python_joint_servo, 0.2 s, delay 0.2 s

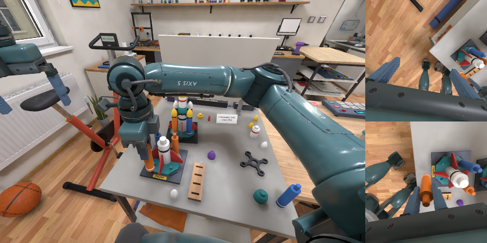R joints 95 17 -81 104 -83 98 17, 382 -6 192, -1 0 -100, 94 -34 -1, 25. L joints 120 39 -97 83 -68 104 -135, 486 218 324, 0 0 -100, 0 -100 0, 110. Torso joints 331. Base. Camera 111 -26 492, 75 -24 -62, -30 -95 0
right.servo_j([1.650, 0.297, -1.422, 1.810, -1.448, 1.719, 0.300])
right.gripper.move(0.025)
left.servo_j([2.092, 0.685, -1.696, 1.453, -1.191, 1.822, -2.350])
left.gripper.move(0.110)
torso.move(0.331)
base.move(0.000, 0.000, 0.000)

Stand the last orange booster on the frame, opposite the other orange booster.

right.servo_j([1.583, 0.298, -1.481, 1.613, -1.558, 1.666, 0.014])
right.gripper.move(0.001)
